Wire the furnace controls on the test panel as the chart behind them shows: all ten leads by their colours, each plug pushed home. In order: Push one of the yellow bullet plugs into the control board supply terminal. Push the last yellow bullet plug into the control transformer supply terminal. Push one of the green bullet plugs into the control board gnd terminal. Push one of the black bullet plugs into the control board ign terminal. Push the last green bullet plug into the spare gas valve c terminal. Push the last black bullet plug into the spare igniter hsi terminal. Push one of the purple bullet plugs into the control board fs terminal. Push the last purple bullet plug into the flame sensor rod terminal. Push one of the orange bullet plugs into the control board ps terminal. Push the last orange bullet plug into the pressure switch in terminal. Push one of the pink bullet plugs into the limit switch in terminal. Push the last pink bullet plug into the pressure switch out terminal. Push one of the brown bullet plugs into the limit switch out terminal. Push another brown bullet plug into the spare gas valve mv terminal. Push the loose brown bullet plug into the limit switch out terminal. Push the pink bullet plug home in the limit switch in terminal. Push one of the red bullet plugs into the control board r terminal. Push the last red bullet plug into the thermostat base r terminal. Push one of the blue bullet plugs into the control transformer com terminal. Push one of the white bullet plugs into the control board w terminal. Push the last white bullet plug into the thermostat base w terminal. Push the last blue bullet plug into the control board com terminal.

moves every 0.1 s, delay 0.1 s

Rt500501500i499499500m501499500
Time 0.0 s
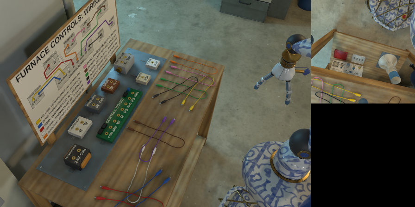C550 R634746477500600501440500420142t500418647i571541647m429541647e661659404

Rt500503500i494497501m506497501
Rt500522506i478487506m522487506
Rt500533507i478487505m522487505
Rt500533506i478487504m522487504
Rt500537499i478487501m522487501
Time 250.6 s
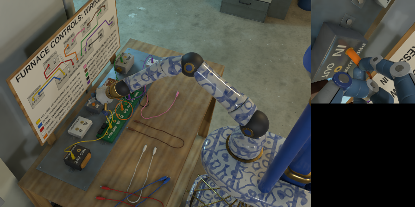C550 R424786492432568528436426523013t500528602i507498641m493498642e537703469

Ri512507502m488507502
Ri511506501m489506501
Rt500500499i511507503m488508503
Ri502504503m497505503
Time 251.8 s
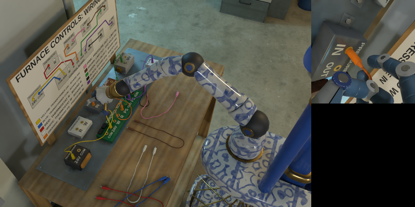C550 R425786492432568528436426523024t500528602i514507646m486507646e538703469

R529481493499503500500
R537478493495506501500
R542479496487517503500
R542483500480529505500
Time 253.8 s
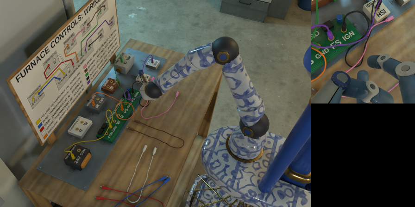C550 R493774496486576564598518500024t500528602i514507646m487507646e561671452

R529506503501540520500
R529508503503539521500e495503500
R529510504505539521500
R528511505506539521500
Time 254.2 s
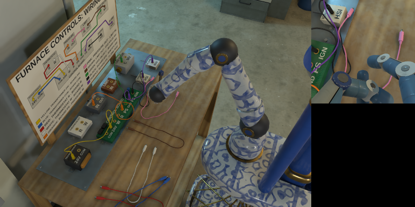C550 R506777497502572569572547449024t500528602i514507646m487507646e560671450

R527512505508538522500
R526514506509536523500
R525517506510533522500
R524518507510530520500
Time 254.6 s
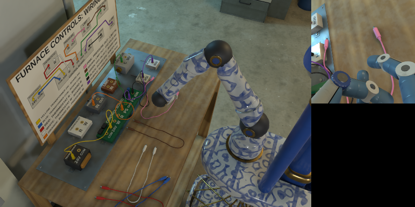C550 R518782500517568572517569430024t500528602i514507646m487507646e556674451

R523521507508524516500
R522523508506517512500
R517520507504510507500
R512515505
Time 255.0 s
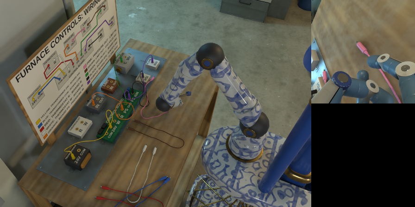C550 R528792503525564572480576439024t500528602i514507646m487507646e550679453

R506508502
hold
hold
hold
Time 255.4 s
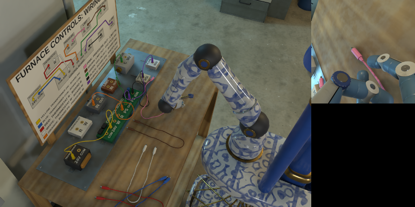C550 R530795504526564572479577439024t500528602i514507646m487507646e548681454

hold
R499503508
R498507516
R498512521e497511515
R498515521500499500500
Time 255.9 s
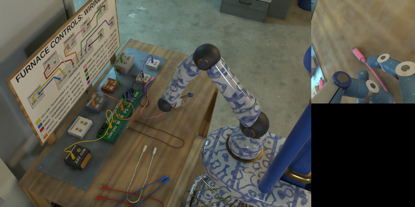C550 R529796508526564572479577439024t500528602i514507646m487507646e547682456

R499515515
R499512507
hold
R500503500i499502501m499502502
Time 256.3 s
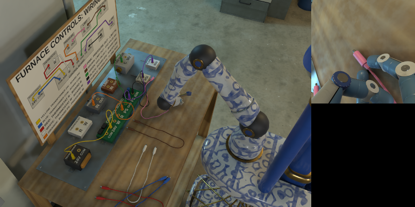C550 R529802514526564572479577439023t500528602i514506646m487506646e545687461

Ri499505502m499505503
Ri499508503m498508504
Ri488500498m509500499
Ri479494488m520493488
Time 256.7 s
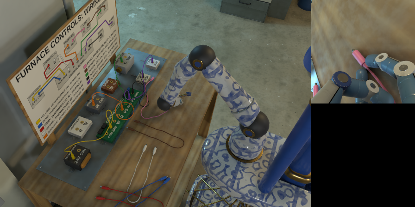C550 R529802514525564572479577439022t500528602i514505647m488505646e545688461

hold
Rt500500499i487497492m515497491
Ri489501494m514500493
Rm513501494
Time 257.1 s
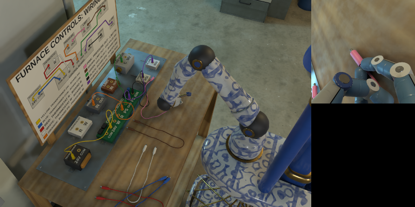C550 R529803514525564572479577439013t500528602i507501644m492501644e545688461

hold
hold
hold
hold
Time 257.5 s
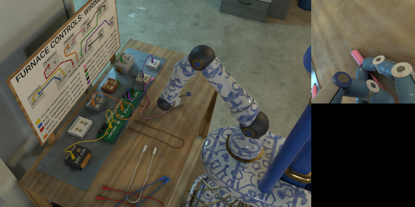C550 R529803514525564572479577439014t500528601i508503644m493502644e545688461

hold
R500492500
R501484499
R503476497
R504471494
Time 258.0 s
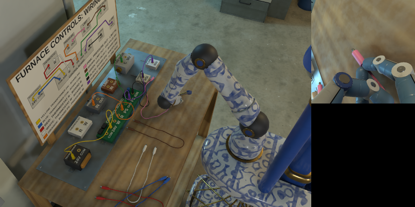C550 R529798514525564572479577439014t500528601i508503644m493502644e547685460

R506471490
R507475489
R504485493
hold
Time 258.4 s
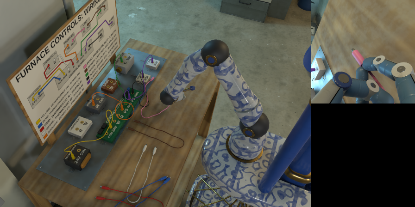C550 R531787510525564572479577439014t500528601i508503644m493502644e554676455

R500499500
hold
Rt500500501i490495494m510496493
Rt500500499i484492488m515493489
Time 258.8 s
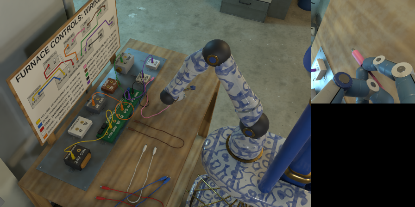C550 R532786509525564572479577439014t500528601i508503644m493502644e555675454

hold
Rt500500499i484495490m514496490
Ri485498492m514499492
Rt500500501i485499492
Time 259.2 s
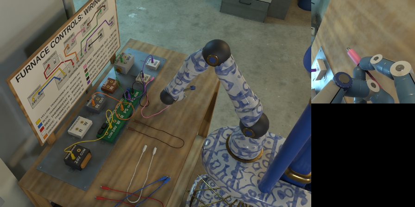C550 R532786509525564572479577439014t500528600i508499642m493498642e555676454

hold
R500500500
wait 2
R501486498
R502470496
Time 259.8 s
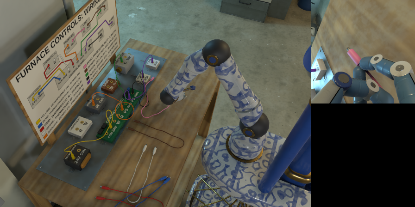C550 R532786509525564572479577439013t500528602i508499642m493498642e555676454

R504458494500499501500
R504451493500498500500
R504447492500498500500
R504445492500498500500
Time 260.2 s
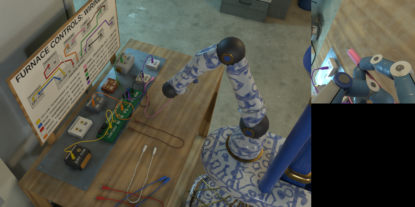C550 R533770507524564573480577439013t500528601i508499642m493498642e567666446

R504445493500498500500
R504445493500498499500
R504445493500498499500
R504445493500497500500
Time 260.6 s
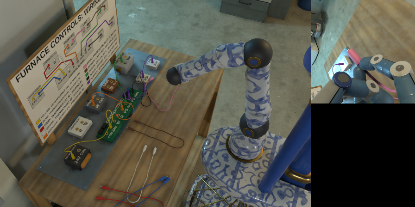C550 R535746504521565574482576438013t500528601i508499642m493498642e584659434

R504445493500497500500
R505445493
R504445493500498499500
R504445493501497499500
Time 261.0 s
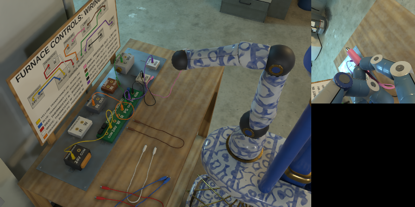C550 R537722500518565574484576437013t500528601i508499642m493498642e597657424

R504445492501498500500
R504445492500498500500
R504446493500498500500
R504446493501498499500
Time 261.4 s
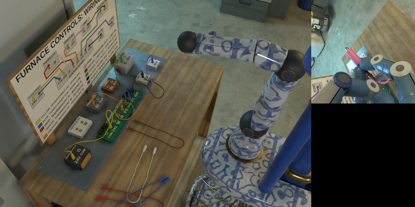C550 R538699497514565575487576436013t500528601i508499642m493498642e605658419

R504447493501498499500
R503449494501498500500
R503455495501499500500
R502463496
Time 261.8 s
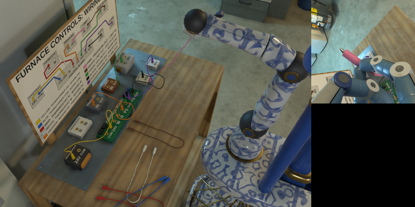C550 R540676493512565575489576436012t500528602i506499642m494498642e606658419

R501473497
R501482499
R501491500
R500497500
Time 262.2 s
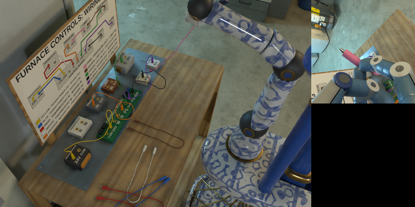C550 R541663492512565575490576436012t500528601i506499642m494498642e603658420

hold
hold
hold
R500500500500499500500
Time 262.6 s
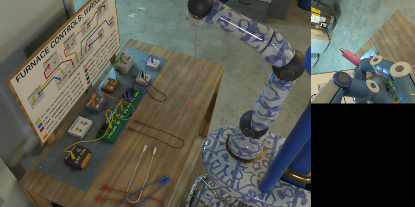C550 R541663492512564576490577437012t500528601i506499642m494498642e603658421

hold
hold
hold
hold
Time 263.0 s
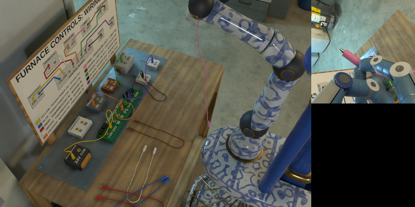C550 R541663492511564576490577436012t500528601i506499642m494498642e603658420

hold
hold
hold
hold
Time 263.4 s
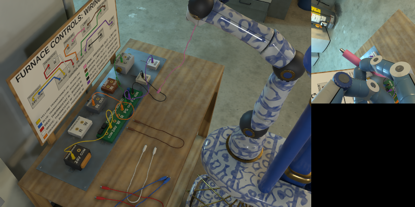C550 R541663492511564576490577436012t500528601i506499642m494498642e603658420

hold
hold
hold
hold
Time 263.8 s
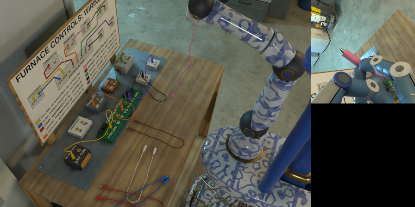C550 R541663492511564576490577436012t500528602i506499642m494498642e603658420

hold
hold
hold
hold
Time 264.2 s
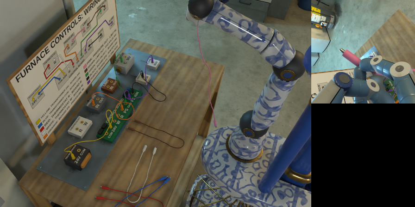C550 R541663492511564576490577436012t500528601i506499642m494498642e603658420

hold
hold
hold
hold
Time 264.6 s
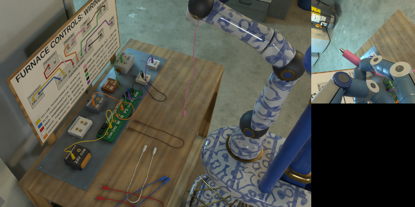C550 R541663492511564576490577436012t500528601i506499642m494498642e603658420

hold
hold
hold
hold
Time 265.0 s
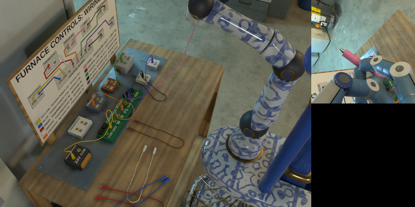C550 R541663492511564576490577436012t500528601i506499642m494498642e603658420

hold
R498509501
R497519501500499498500
R495530502499495495500
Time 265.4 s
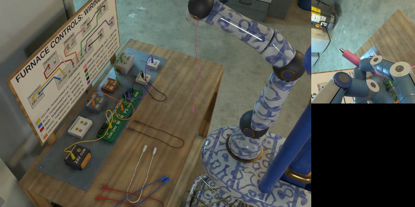C550 R541664492511564576490577436012t500528601i506499642m494498642e604658420

R493539503498489492500
R491548504496481486500
R488552504495473480500
R485551505496468477500
